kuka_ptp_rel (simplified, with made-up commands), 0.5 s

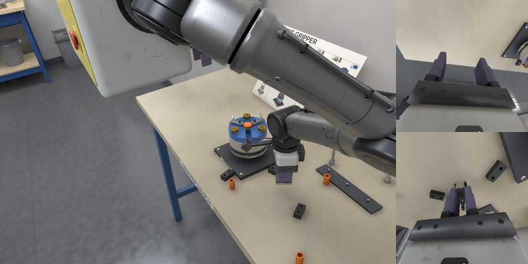R joints 49 39 -105 110 42 -68 -63, 310 -160 66, 0 0 -100, 52 85 0, 15. L joints 48 74 -79 124 63 -73 50, 350 358 228, 0 0 -100, -6 -100 0, 60. Torso joints 598. Base. Camera -140 -662 698, 32 75 -58, 88 -46 -11

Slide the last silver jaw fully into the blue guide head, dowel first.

R: PTP_REL {A1 -7.96, A2 -3.15, A3 11.45, A4 6.00, A5 -2.65, A6 -12.97, A7 40.30}
R: GRIP(0.4)
